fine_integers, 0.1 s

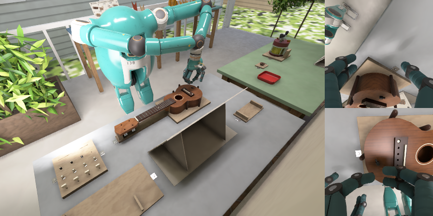R 412 220 107, 3 -5 -100, 9 -99 6, 13, tips 0 -16 129, 12 14 131, -12 14 131. L 332 306 59, 18 -21 -96, 77 64 0, 89, tips 0 54 145, 12 -53 147, -12 -53 147. Base. Camera 1004 -347 646, -63 37 -68, 54 84 -3
41195,21998,10718,30821,1452,433,1265,0,-1555,12915,1152,1423,13055,-1151,1415,13082,33199,30566,5885,12149,26097,-1709,8944,0,5376,14534,1152,-5293,14674,-1152,-5262,14662,0,0,0

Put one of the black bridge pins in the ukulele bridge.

41201,21995,9618,30844,-303,573,1280,0,-1572,12923,1151,1435,13061,-1152,1426,13075,33177,30576,5909,12148,26096,-1709,8934,0,5378,14528,1152,-5291,14689,-1151,-5298,14679,5,-3,0
